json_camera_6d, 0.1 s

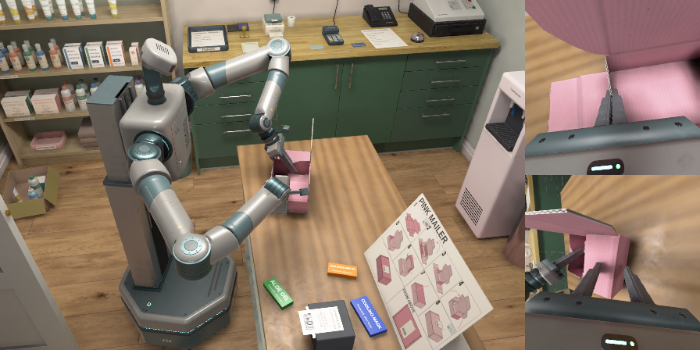R 89 89 1637, 19 15 97, -10 99 -13, 56. L 130 -22 1864, 54 69 48, -13 63 -76, 2. Base. Camera 1192, -1 -77 -63
{"right": {"position": [0.089, 0.089, 1.637], "rotation": [0.976, 0.073, -0.203, -0.101, 0.986, -0.134], "gripper": 0.056}, "left": {"position": [0.130, -0.022, 1.864], "rotation": [0.833, -0.348, -0.431, -0.132, 0.631, -0.765], "gripper": 0.002}, "base": [0.000, 0.000, 0.000]}

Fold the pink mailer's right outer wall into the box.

{"right": {"position": [0.096, 0.070, 1.653], "rotation": [0.941, 0.007, -0.338, -0.106, 0.956, -0.274], "gripper": 0.056}, "left": {"position": [0.131, -0.018, 1.865], "rotation": [0.837, -0.341, -0.428, -0.133, 0.632, -0.764], "gripper": 0.000}, "base": [0.000, 0.000, 0.000]}
